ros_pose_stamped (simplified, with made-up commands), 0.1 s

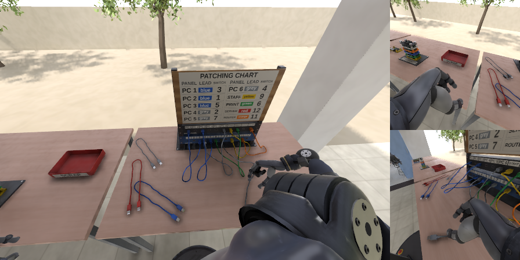R 191 -425 916, -14 68 -72, 98 20 0, 18, tips 15 24 125, 15 69 125, 6 44 74, -10 40 66, -22 39 59. L 445 335 995, 9 -64 -77, -99 -14 0, 17, tips 15 -24 124, 15 -70 125, 7 -43 74, -10 -40 66, -21 -39 60. Base. Head -35 42. Camera 119 -48 1472, 61 -43 -67, -57 -82 0
right_pose: {position: {x: 0.1911, y: -0.4249, z: 0.9160}, orientation: {x: -0.586, y: -0.719, z: -0.236, w: 0.289}}
right_gripper: {position: 0.0179}
right_thumb: {thumb_x: 0.0152, thumb_y: 0.0237, thumb_z: 0.1249}
right_index: {index_x: 0.0153, index_y: 0.0695, index_z: 0.1253}
right_middle: {middle_x: 0.0064, middle_y: 0.0436, middle_z: 0.0738}
right_ring: {ring_x: -0.0095, ring_y: 0.0400, ring_z: 0.0661}
right_little: {little_x: -0.0216, little_y: 0.0388, little_z: 0.0594}
left_pose: {position: {x: 0.4449, y: 0.3350, z: 0.9946}, orientation: {x: 0.709, y: -0.617, z: 0.259, w: 0.223}}
left_gripper: {position: 0.0175}
left_thumb: {thumb_x: 0.0150, thumb_y: -0.0240, thumb_z: 0.1241}
left_index: {index_x: 0.0149, index_y: -0.0696, index_z: 0.1252}
left_middle: {middle_x: 0.0067, middle_y: -0.0433, middle_z: 0.0737}
left_ring: {ring_x: -0.0098, ring_y: -0.0401, ring_z: 0.0659}
left_little: {little_x: -0.0210, little_y: -0.0392, little_z: 0.0598}
base: {forward: 0.0000, left: 0.0000, turn_left: 0.000}
head: {pan: -0.611, tilt: 0.732}

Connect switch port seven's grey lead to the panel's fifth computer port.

right_pose: {position: {x: 0.1848, y: -0.4145, z: 0.9089}, orientation: {x: -0.580, y: -0.724, z: -0.233, w: 0.291}}
right_thumb: {thumb_x: 0.0159, thumb_y: 0.0240, thumb_z: 0.1248}
right_index: {index_x: 0.0152, index_y: 0.0691, index_z: 0.1253}
right_middle: {middle_x: 0.0064, middle_y: 0.0437, middle_z: 0.0741}
right_ring: {ring_x: -0.0096, ring_y: 0.0400, ring_z: 0.0654}
right_little: {little_x: -0.0215, little_y: 0.0388, little_z: 0.0595}
left_pose: {position: {x: 0.4449, y: 0.3352, z: 0.9949}, orientation: {x: 0.709, y: -0.617, z: 0.259, w: 0.223}}
left_gripper: {position: 0.0172}
left_thumb: {thumb_x: 0.0150, thumb_y: -0.0236, thumb_z: 0.1242}
left_index: {index_x: 0.0150, index_y: -0.0697, index_z: 0.1252}
left_middle: {middle_x: 0.0066, middle_y: -0.0434, middle_z: 0.0737}
left_ring: {ring_x: -0.0099, ring_y: -0.0400, ring_z: 0.0659}
left_little: {little_x: -0.0211, little_y: -0.0392, little_z: 0.0593}
head: {pan: -0.609, tilt: 0.732}
